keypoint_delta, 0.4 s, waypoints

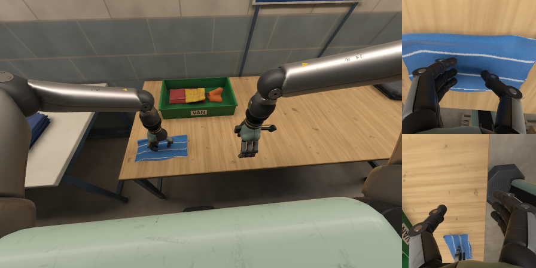R 186 519 304, 1 100 0, 8 0 -100, 88, tips 0 -54 145, 23 52 147, 0 52 147, -23 52 147. L -209 631 361, -3 100 0, 100 3 8, 46, tips 0 33 145, 23 -31 146, 0 -31 146, -23 -31 146. Base. Head -5 55. Camera 659, 0 82 57, 100 0 0

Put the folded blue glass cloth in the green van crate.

R500500500500500505501500496t500500500i500500500m500500500r500500500 L494501499511500501493501500t500505500i500494500m500494500r500494500 B500500500
